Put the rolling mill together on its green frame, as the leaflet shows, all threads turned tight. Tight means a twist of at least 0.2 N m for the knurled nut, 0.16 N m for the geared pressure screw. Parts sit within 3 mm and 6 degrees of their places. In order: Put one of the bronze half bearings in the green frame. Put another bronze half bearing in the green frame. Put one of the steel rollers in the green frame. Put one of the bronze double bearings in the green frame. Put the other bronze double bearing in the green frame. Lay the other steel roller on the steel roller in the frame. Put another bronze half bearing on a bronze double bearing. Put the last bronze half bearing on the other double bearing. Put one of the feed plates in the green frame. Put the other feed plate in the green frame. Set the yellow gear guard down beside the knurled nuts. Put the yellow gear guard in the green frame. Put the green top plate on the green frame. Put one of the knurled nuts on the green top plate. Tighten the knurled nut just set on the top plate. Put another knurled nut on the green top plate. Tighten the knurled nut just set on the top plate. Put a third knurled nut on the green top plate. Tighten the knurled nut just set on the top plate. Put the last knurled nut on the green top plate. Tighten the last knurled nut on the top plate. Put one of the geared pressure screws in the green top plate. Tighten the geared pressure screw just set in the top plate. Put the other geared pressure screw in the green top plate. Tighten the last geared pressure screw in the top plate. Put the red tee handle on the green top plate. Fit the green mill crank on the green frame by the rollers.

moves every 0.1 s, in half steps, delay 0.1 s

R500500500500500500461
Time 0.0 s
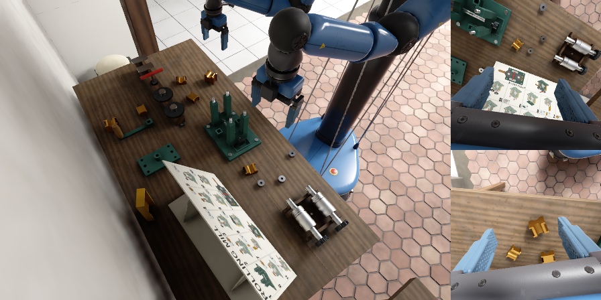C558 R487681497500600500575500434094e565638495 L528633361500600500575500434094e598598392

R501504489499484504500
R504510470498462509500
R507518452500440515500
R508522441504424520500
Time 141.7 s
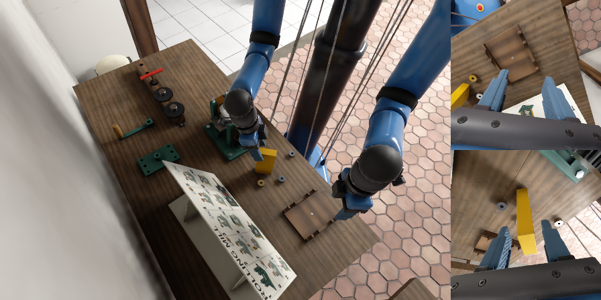C558 R525686367533594493522500598048e531640447 L571674315500600499497499400056e615639379

R422468525511528503500 L404502536500444500500
R401484531514538506500 L402502535501444502500
R391492533513542509500 L402504536501444502500
R390492536512544511500 L404504536502442501500
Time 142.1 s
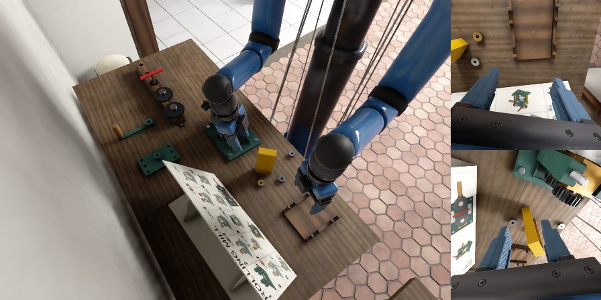C558 R507680372528596494545493589048e530640444 L551674323500600499538499407080e608638376

R391492540512544511500 L404502536502444501500
R392492544510546512500 L402500536501444502500
R396492551508548512500 L402502536501444502500
R399492560508548514500 L404502536501442502500
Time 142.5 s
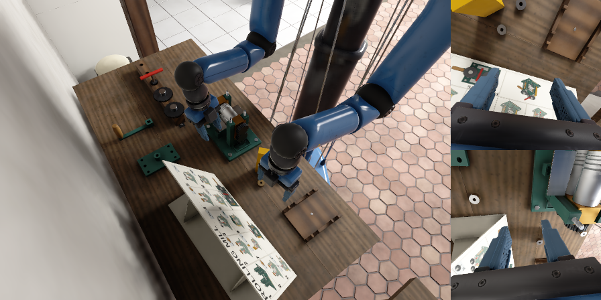C558 R484678381518598492573492568048e527640442 L529675331500600500573500432080e597634373

R403492569510548514500 L406502535500444500500
R409492574510548512500 L409502532500448500500
R415492581509548510500 L425500528501456502500
R422492585511548509500 L443500520501466502500
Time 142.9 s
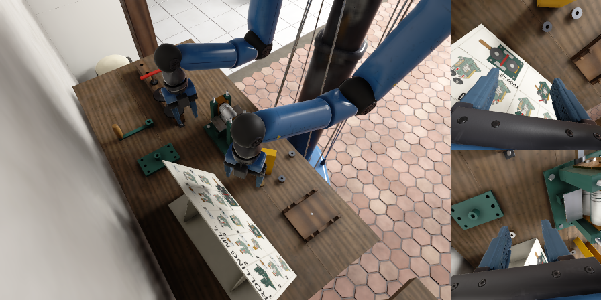C558 R463676397507600494593495537048e524640441 L509676338501600500594499467080e582628371

R427490588510548507500 L468500511501480502500
R431490586509546508500
R442492575508540506500
R458494556505530503500
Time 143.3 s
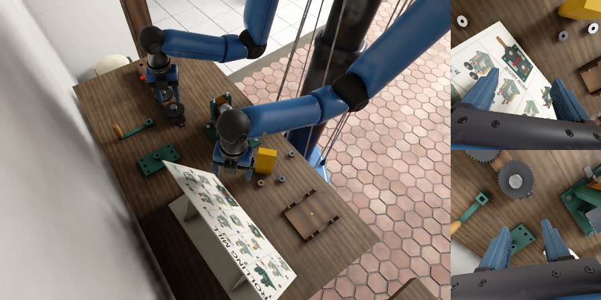C558 R448674415501600498600499503048e520639441 L503676340500600500598500479080e576624371

R474496532502518501500
R489498513
L500500500
hold
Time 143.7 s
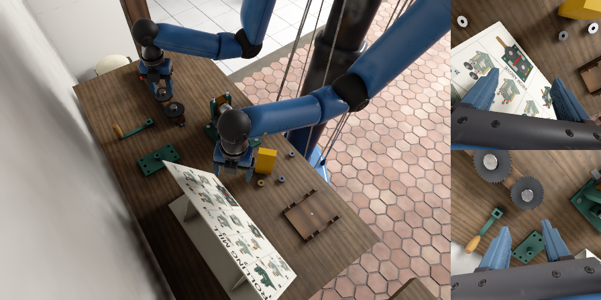C558 R443674421500600500600500491048e516639441 L503676340500600500598500479080e577625371

hold
B495502500
B483506500
R502498501 B468510501
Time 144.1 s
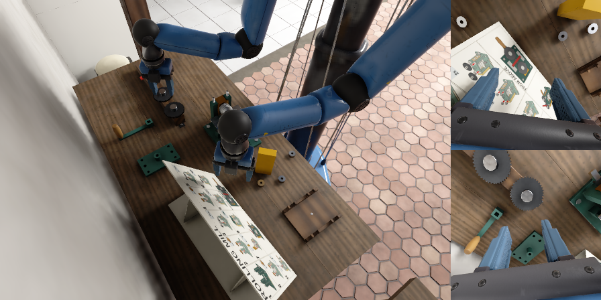C558 R444674422500600500600500492048e517639441 L504676341500600500598500479080e577625372

B456514502
B449516502
B448517501
B451516501
